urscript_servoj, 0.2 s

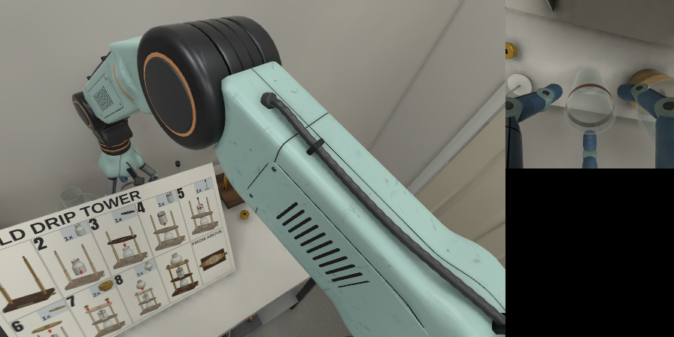R joints -18 57 63 -2 52 -53, 598 200 108, 0 1 -100, 31 95 1, 74, tips 0 -45 147, 39 23 147, -39 22 146. Torso joints 285. Base. Camera 118 194 657, 54 -43 -72, -51 -85 13
servoj([-0.3088, 1.0004, 1.1036, -0.0406, 0.9138, -0.9262])
rq_move(123)
set_thumb([0.000, -0.045, 0.147])
set_index([0.039, 0.023, 0.147])
set_middle([-0.039, 0.022, 0.146])
set_torso([0.285])
set_base([0.000, 0.000, 0.0000])

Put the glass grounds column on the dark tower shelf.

servoj([-0.3090, 0.9992, 1.1049, -0.0407, 0.9127, -0.9259])
rq_move(130)
set_thumb([0.000, -0.039, 0.147])
set_index([0.034, 0.020, 0.147])
set_middle([-0.034, 0.020, 0.147])
set_base([0.000, 0.000, -0.0001])
